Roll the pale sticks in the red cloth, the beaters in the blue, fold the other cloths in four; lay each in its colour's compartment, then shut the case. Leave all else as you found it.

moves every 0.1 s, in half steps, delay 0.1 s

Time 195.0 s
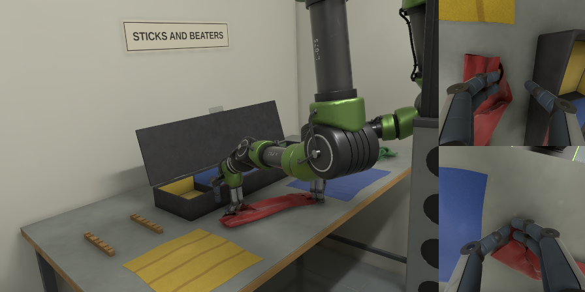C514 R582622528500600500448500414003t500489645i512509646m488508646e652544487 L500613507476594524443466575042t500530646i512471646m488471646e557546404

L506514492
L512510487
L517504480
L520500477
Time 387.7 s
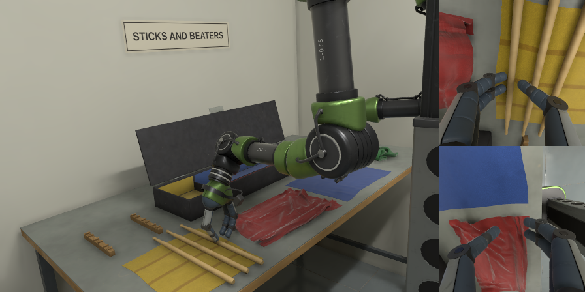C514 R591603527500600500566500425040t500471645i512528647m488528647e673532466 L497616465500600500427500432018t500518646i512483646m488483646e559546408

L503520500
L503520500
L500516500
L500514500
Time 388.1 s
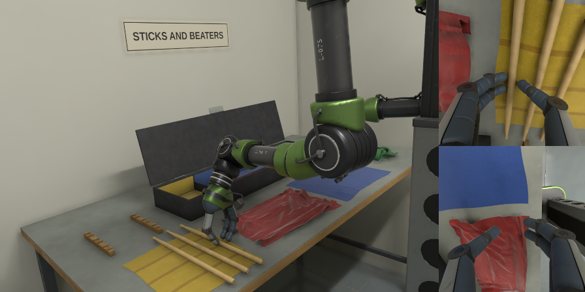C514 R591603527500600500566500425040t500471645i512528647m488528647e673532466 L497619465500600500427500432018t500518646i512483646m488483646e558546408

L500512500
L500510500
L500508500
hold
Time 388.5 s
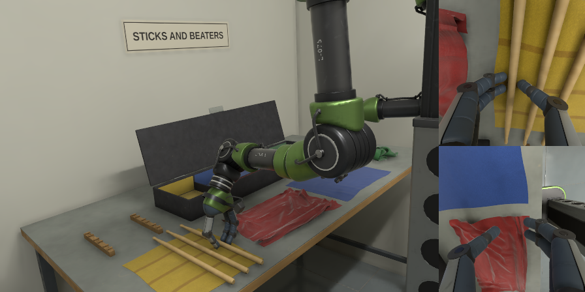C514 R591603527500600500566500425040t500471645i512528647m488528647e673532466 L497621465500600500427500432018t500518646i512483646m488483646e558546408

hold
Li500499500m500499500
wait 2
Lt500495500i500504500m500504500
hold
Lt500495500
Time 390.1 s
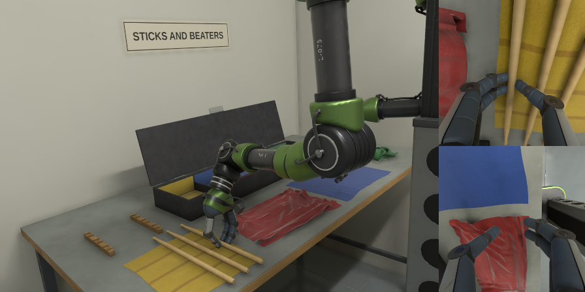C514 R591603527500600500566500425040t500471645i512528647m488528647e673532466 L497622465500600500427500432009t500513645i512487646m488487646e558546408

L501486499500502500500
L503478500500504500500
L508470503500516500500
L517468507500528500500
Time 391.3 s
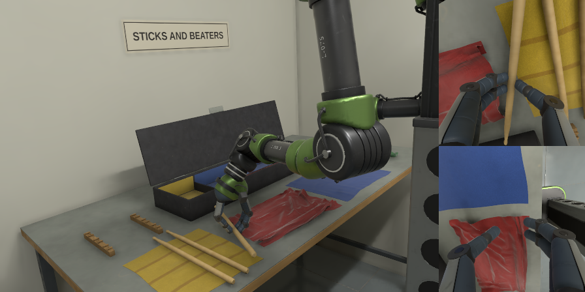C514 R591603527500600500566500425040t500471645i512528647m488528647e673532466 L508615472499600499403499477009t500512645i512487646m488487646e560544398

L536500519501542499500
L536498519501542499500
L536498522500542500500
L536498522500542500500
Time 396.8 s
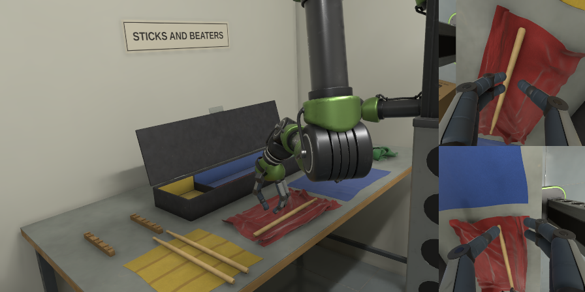C514 R591603527500600500566500425040t500471645i512528647m488528647e673532466 L534610489501600500417500556019t500518645i512482646m488482646e551544394

L448500463500456503500
L448500463500456503500
L448500463500458500500
L447500461500458500500
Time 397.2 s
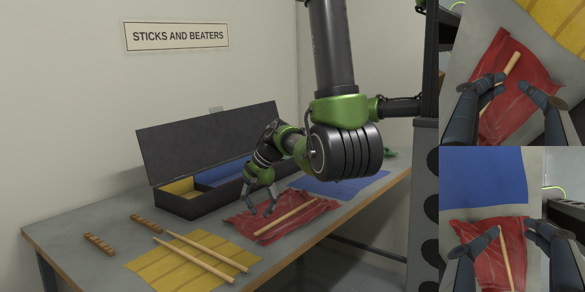C514 R591603527500600500566500425040t500471645i512528647m488528647e673532466 L525610483500600500405500532019t500518645i512482646m488482646e554543393

L447500461500458500500
L447500461499456501500
L448498463499456501500
L447498464499456501500
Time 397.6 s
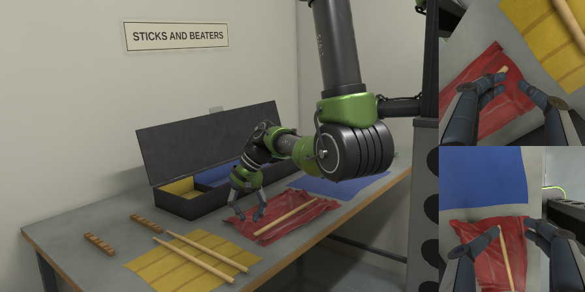C514 R591603527500600500566500425040t500471645i512528647m488528647e673532466 L515610476500600500400500504019t500518645i512482646m488482646e559543394

L447500461499458501500
L447500461499458501500
L447500461499458501500
L448498463500456503500
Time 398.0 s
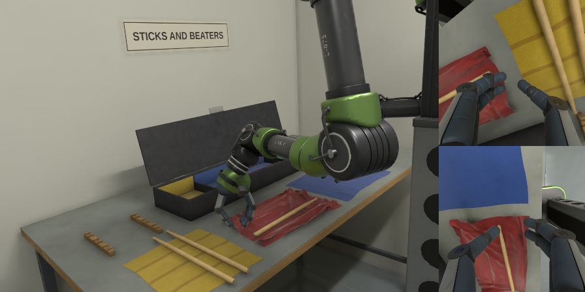C514 R591603527500600500566500425040t500471645i512528647m488528647e673532466 L506610469500600500402500479019t500518645i512482646m488482646e562544397

L448498463500456503500
L448500463500456500500
L447502461500458500500
L448506463500458500500
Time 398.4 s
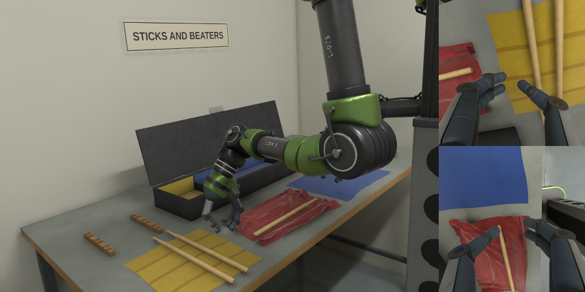C514 R591603527500600500566500425040t500471645i512528647m488528647e673532466 L497610463500600500411500454019t500518645i512482646m488482646e563545402

L452516467499460501500
L458528473499464501500
L467532478499472501500
L477526486499480501500
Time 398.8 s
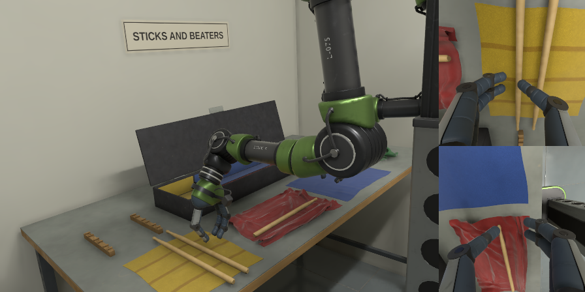C514 R591603527500600500566500425040t500471645i512528647m488528647e673532466 L489614458500600500423500436019t500518645i512482646m488482646e562546407

L488514492499488501500
L495506497
L500502497500498500500
L501500499
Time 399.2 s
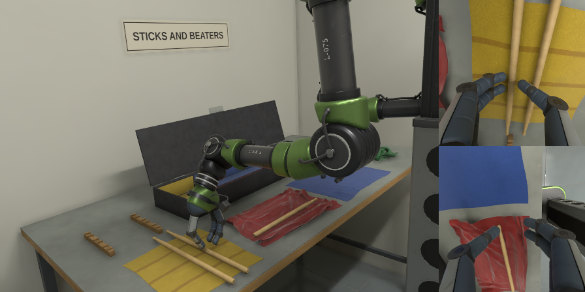C514 R591603527500600500566500425040t500471645i512528647m488528647e673532466 L488616457500600500427500432019t500518645i512482646m488482646e561546409

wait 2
L500504500
L500508500
L500516500
L501518499
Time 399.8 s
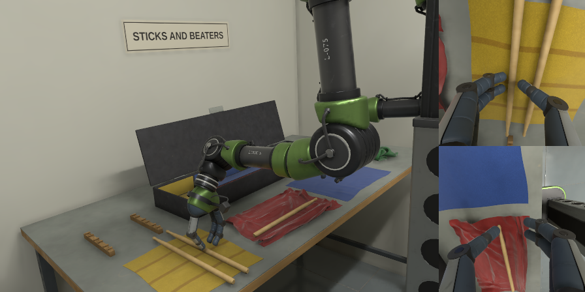C514 R591603527500600500566500425040t500471645i512528647m488528647e673532466 L488617457500600500427500432019t500518645i512482646m488482646e561546409

L501520499
L500516500
L500514500
L500512500
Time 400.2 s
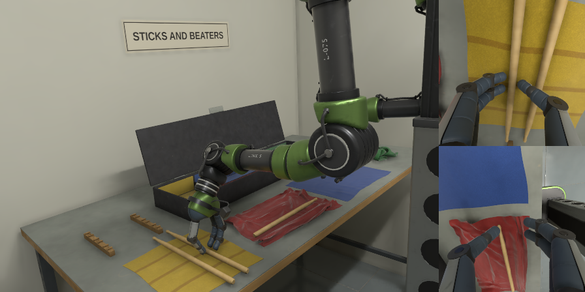C514 R591603527500600500566500425040t500471645i512528647m488528647e673532466 L488620457500600500427500432019t500518645i512482646m488482646e560546409

L501510499
L500508500
hold
hold
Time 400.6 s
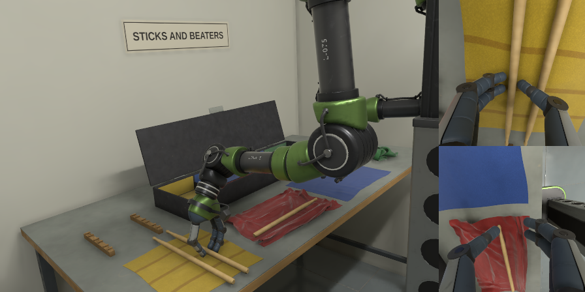C514 R591603527500600500566500425040t500471645i512528647m488528647e673532466 L488622457500600500427500432019t500518645i512483646m488482646e560546409

Lt500501500
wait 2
Lt500496500i500504500m500504500
hold
Lm500504500
Lt500496500i500504500m500504500
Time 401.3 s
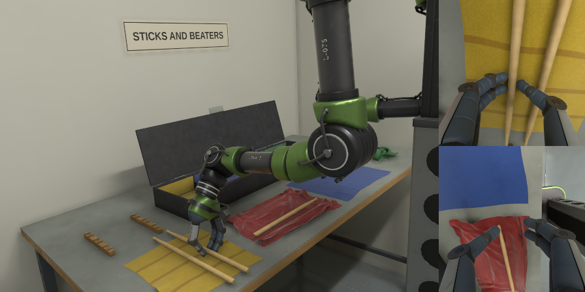C514 R591603527500600500566500425040t500471645i512528647m488528647e673532466 L488622457500600500427500432013t500515645i512485646m488485646e560546409

Lt500501500i500499500m500504500
L501502499i500499500m500502500
Lt500494498i500504499m500504499
Lt500488496i500509497m500508497
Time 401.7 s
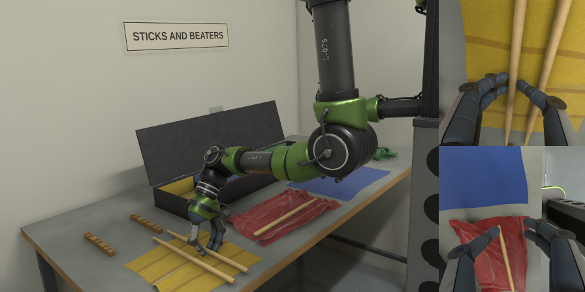C514 R591603527500600500566500425040t500471645i512528647m488528647e673532466 L488622457500600500427500432013t500516645i512485646m488487647e560546409

Lt500484493i500512495m500511495
Lt500486494i500511496
hold
Li500511496
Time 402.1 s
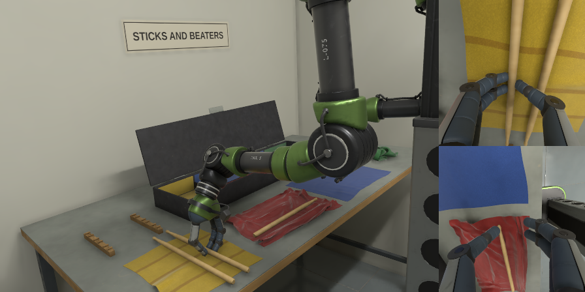C514 R591603527500600500566500425040t500471645i512528647m488528647e673532466 L488622457500600500427500432009t500513644i512487646m488487646e560546409

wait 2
L501496499
L501492499
L500486500
L501478501500504500500
L507470505500516500500
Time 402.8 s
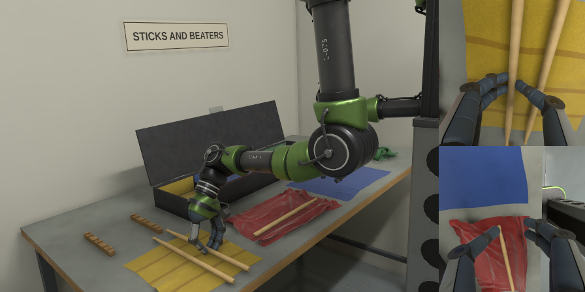C514 R591603527500600500566500425040t500471645i512528647m488528647e673532466 L488620457500600500427500432009t500513644i512487646m488487646e560546409

L516466509500528500500
L525470516500538500500
L533478522500542497500
L537488526499542496500
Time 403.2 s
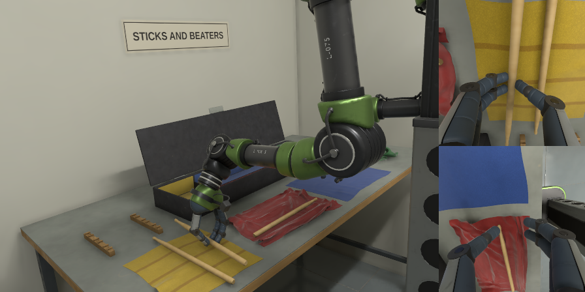C514 R591603527500600500566500425040t500471645i512528647m488528647e673532466 L491615459500600500415500447009t500513644i512487646m488487646e563545405

L541494531499542493500
L540498534499542493500
L542498535499542493500
L543498534499542493500
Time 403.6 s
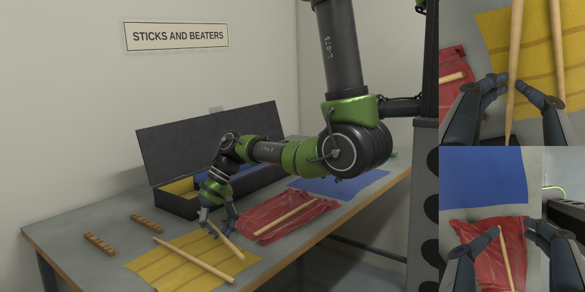C514 R591603527500600500566500425040t500471645i512528647m488528647e673532466 L498614465504600498405503470009t500513644i512487646m488487646e563545402

L543498534499540493500
L542498532499540493500
L540498534500542494500
L542498535500542494500
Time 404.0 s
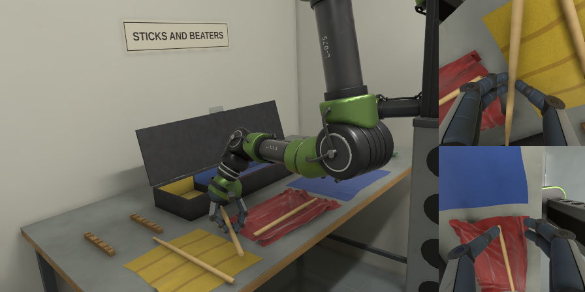C514 R591603527500600500566500425040t500471645i512528647m488528647e673532466 L506614471507600495400506494009t500513644i512487646m488487646e561544400

L542498535499542493500
L543498534499540493500
L543498534499542493500
L543500534499542493500
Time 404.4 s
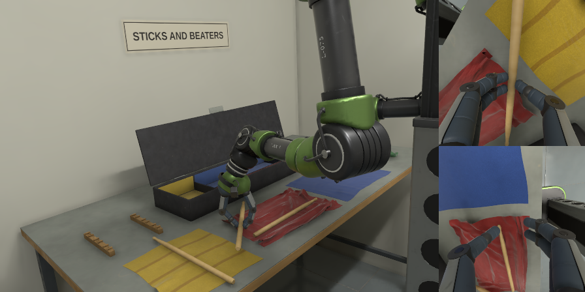C514 R591603527500600500566500425040t500471645i512528647m488528647e673532466 L512614476509599493402510516009t500513644i512487646m488487646e560544399

L543500534499542493500
L542498532499540493500
L543498534501540492500
L546498537499540490500
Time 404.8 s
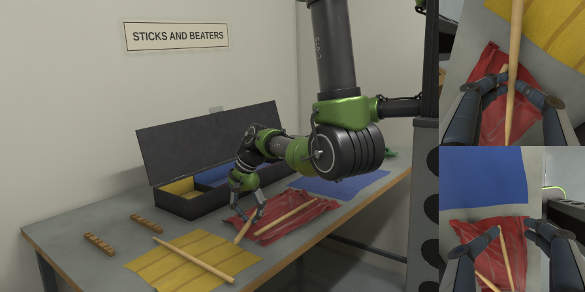C514 R591603527500600500566500425040t500471645i512528647m488528647e673532466 L520613482510599489410514542009t500513644i512487646m488487646e557545400

L550500541497538487500
L553502544492532485500
L554504546490526482500
L554506543487522479500
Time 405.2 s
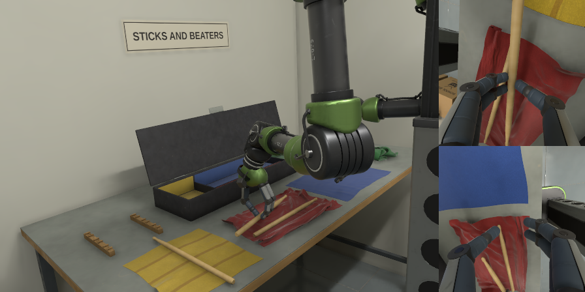C514 R591603527500600500566500425040t500471645i512528647m488528647e673532466 L529614490515597483422522558009t500513644i512487646m488487646e554546405

L553504544487518479500
L553504544487516479500
L551504543488516481500
L543510537490514482500
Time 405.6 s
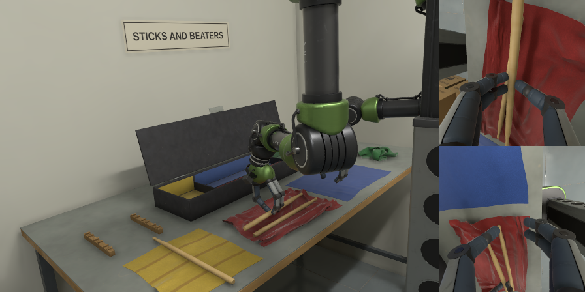C514 R591603527500600500566500425040t500471645i512528647m488528647e673532466 L538615497524593473432536564009t500513644i512487646m488487646e551547416

L534514529494510487500
L522518518
L514518509499502496500
L507516505
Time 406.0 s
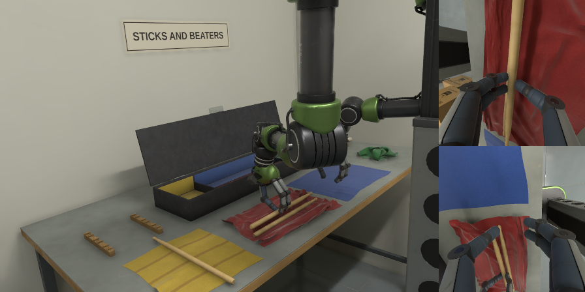C514 R591603527500600500566500425040t500471645i512528647m488528647e673532466 L543618501528591469437542566009t500513644i512487646m488487646e550547422

L504512502
hold
hold
hold
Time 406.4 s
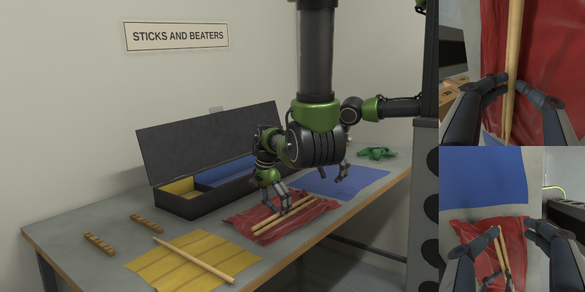C514 R591603527500600500566500425040t500471645i512528647m488528647e673532466 L544619501529591469438542566009t500513644i512487646m488487646e550547423

L500500497
hold
hold
L499500496
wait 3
Lt500490496i500508497m500508497
Lt500497499i500503499m500503499
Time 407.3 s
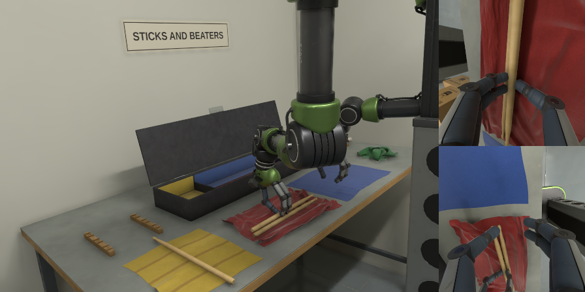C514 R591603527500600500566500425040t500471645i512528647m488528647e673532466 L543619501529591469438542566009t500513644i512487646m488487646e550547423

Lt500501500i500499500m500499500
Lt500502500i500498500m500498500
Lt500502500i500498500m500498500
hold
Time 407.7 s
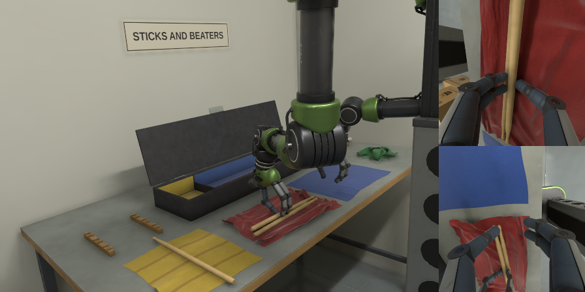C514 R591603527500600500566500425040t500471645i512528647m488528647e673532466 L543619501529591469438542566013t500515645i512485646m488485646e550547423

hold
Lm500499500
hold
hold
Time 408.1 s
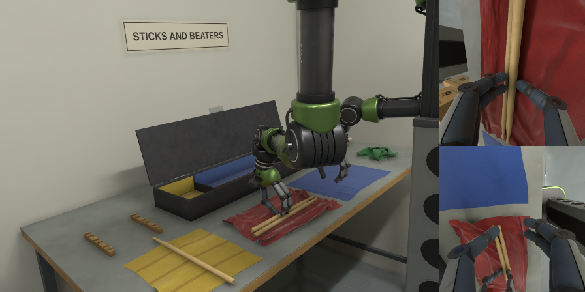C514 R591603527500600500566500425040t500471645i512528647m488528647e673532466 L543619501529591469438542566015t500516645i512484646m488484646e550547423

hold
L499498501
L497496503
L496492504
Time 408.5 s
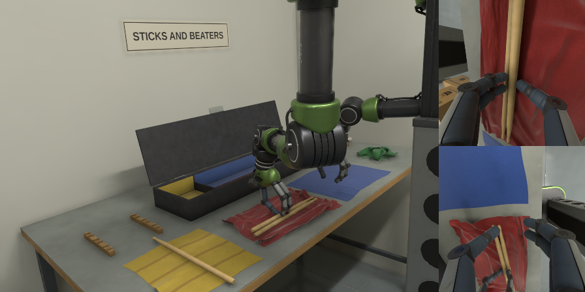C514 R591603527500600500566500425040t500471645i512528647m488528647e673532466 L543619501529591469438542566015t500516645i512484646m488484646e550547423

L494486502501500501500
L493474501505498506500t500501500i500499500m500499500
L488464495509496510500t500502500
L473462479512490516500
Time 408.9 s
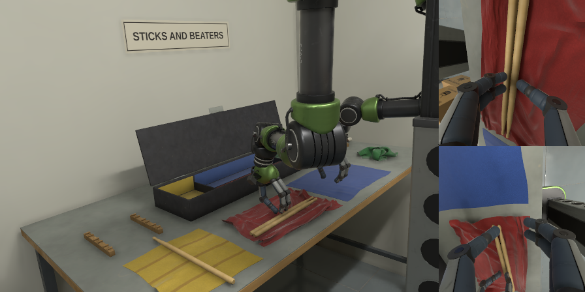C514 R591603527500600500566500425040t500471645i512528647m488528647e673532466 L542616502526592471436539566016t500517645i512483646m488483646e550547421

L458466462514482522500i500499500
L445472450517476525500t500501501
L439476447517472525500
L439482447511468522500
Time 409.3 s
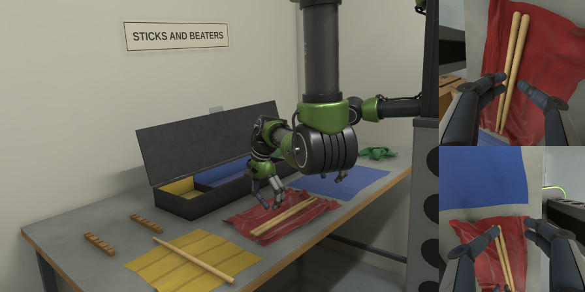C514 R591603527500600500566500425040t500471645i512528647m488528647e673532466 L533610495517597483424524560019t500518645i512483646m488483646e552546409

L441488448507464517500
L444494448503460513500
L444498448502458509500
L444500448502458509500
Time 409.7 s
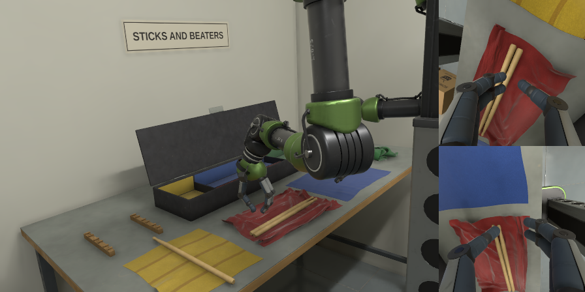C514 R591603527500600500566500425040t500471645i512528647m488528647e673532466 L524609487512599489412515545019t500519646i512483646m488483646e555546403

L445500450501460507500
L445500450501460507500
L445500450501458507500
L445500450501458507500
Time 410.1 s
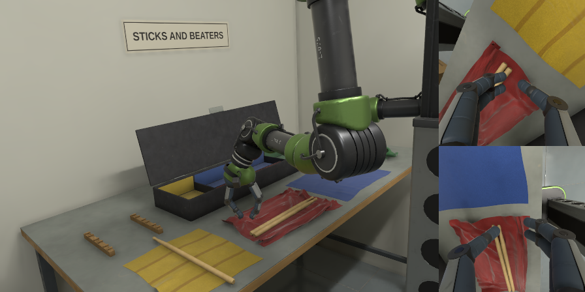C514 R591603527500600500566500425040t500471645i512528647m488528647e673532466 L514609478510599494402511519019t500519646i512483646m488483646e559545399

L443500451499458508500
L443500451499458508500
L445500450499458508500
L445500450501458507500
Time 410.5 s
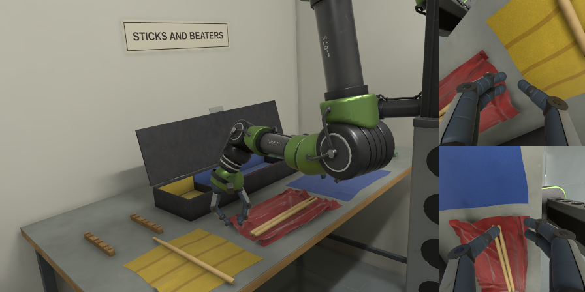C514 R591603527500600500566500425040t500471645i512528647m488528647e673532466 L504609470507600496400507494019t500519646i512483646m488483646e562544400

L445500450501460507500
L445500450501460507500
L445500450501460507500
L445500450501458507500
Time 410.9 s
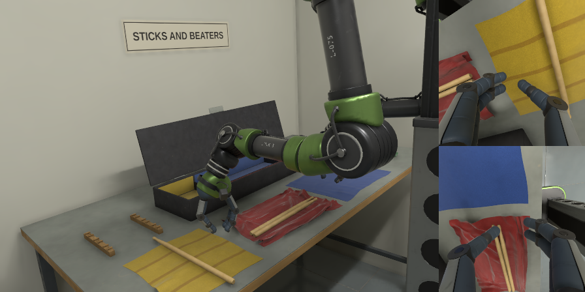C514 R591603527500600500566500425040t500471645i512528647m488528647e673532466 L495609462505600499404504473019t500519646i512483646m488483646e565544401

L445500453501458507500
L445504453500458506500
L448508453500458506500
L453520459498462504500
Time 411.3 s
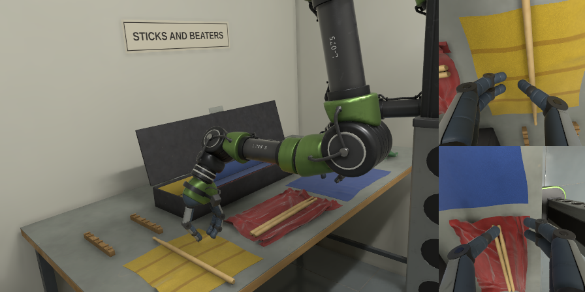C514 R591603527500600500566500425040t500471645i512528647m488528647e673532466 L486610454502600500413501450019t500519646i512483646m488483646e565545406

L461530468498466504500
L472532477499474501500
L481526485499482501500
L491516492500490500500
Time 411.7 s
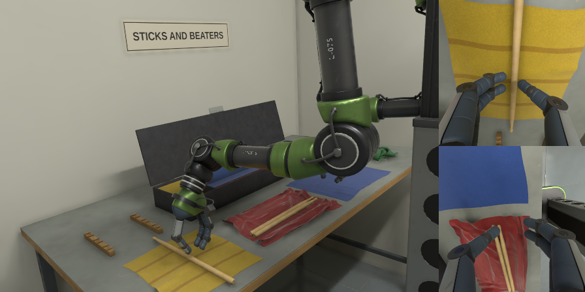C514 R591603527500600500566500425040t500471645i512528647m488528647e673532466 L479615448500600500425500433019t500519646i512483646m488483646e562546411

hold
hold
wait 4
L501498501
hold
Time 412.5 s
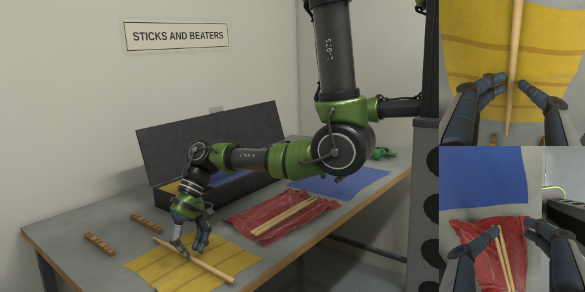C514 R591603527500600500566500425040t500471645i512528647m488528647e673532466 L479616448500600500427500432019t500519646i512483646m488483646e561546411

hold
hold
L500504500
L500508500
L500516500
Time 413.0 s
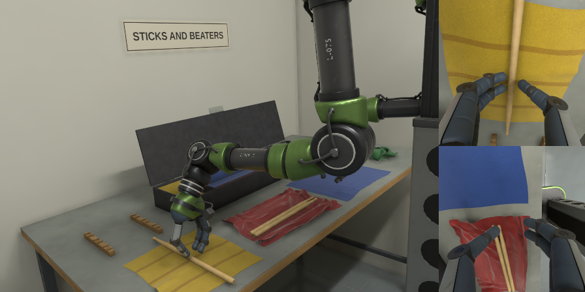C514 R591603527500600500566500425040t500471645i512528647m488528647e673532466 L479616448500600500427500432019t500519646i512483646m488483646e561546411

L501520499
L501518499
L501516499
L500514500
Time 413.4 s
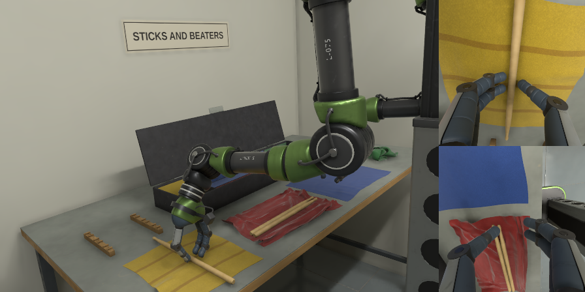C514 R591603527500600500566500425040t500471645i512528647m488528647e673532466 L479620448500600500427500432019t500519646i512483646m488483646e561546412

L500512500
L500510500
L501508499
hold
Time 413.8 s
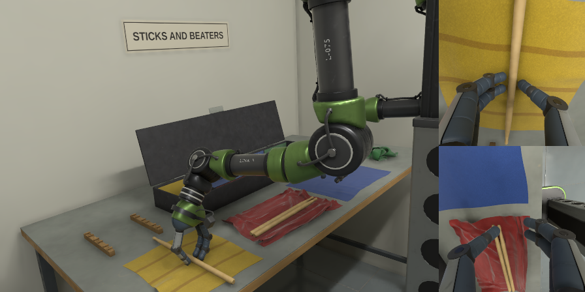C514 R591603527500600500566500425040t500471645i512528647m488528647e673532466 L478621448500600500427500432019t500518646i512483646m488483646e560546412

hold
Lt500495500i500504500m500504500
Lm500505500
Lt500495500i500505500
Lt500495500i500505500m500505500
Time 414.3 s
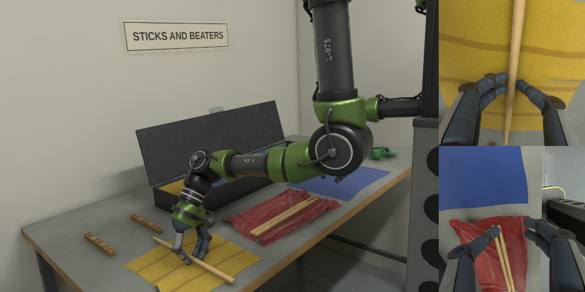C514 R591603527500600500566500425040t500471645i512528647m488528647e673532466 L478621448500600500427500432012t500515646i512485647m488486647e560546412

Lt500498500i500501500m500501500
Lt500492497i500505498m500506498
Lt500486494i500510496m500511496
Lt500483492i500513495m500514495
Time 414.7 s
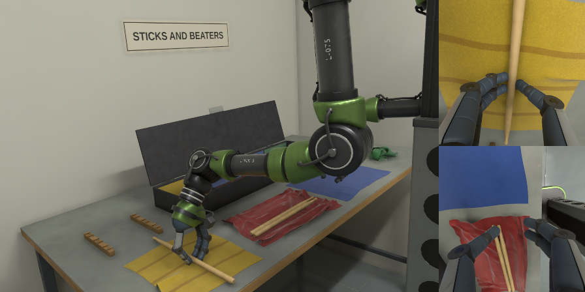C514 R591603527500600500566500425040t500471645i512528647m488528647e673532466 L479621448500600500427500432010t500514646i512486647m488486647e560546412

hold
Lm500513495
hold
hold
